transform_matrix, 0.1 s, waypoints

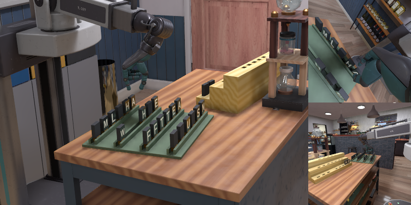R 491 -196 116, 5 2 -100, -93 -36 -5, 12, tips 15 27 122, 15 71 123, 6 36 87, -8 31 79, -18 32 70. Camera 1322 -1745 664, -42 85 -33, 90 42 -5
matrix: 0.356 -0.933 0.052 0.491 -0.935 -0.356 0.017 -0.196 0.003 -0.055 -0.999 0.116; gripper: 0.012; thumb: 0.015 0.027 0.122; index: 0.015 0.071 0.123; middle: 0.006 0.036 0.087; ring: -0.008 0.031 0.079; little: -0.018 0.032 0.070

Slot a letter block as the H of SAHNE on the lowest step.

matrix: 0.032 -0.998 0.058 0.466 -0.999 -0.032 0.000 -0.228 0.002 -0.058 -0.998 0.106; gripper: 0.011; index: 0.015 0.069 0.123; ring: -0.009 0.031 0.078; little: -0.018 0.033 0.071
